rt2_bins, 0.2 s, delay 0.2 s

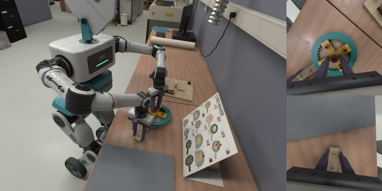R 450 -94 15, 0 0 -100, -100 1 0, 42. L 451 118 64, 0 1 -100, 44 90 1, 42. Base. Camera 690 -639 730, -32 74 -59, 89 45 8

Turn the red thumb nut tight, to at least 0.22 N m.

0 128 128 128 128 128 128 192 128 128 128 128 129 211 172 128 128 128
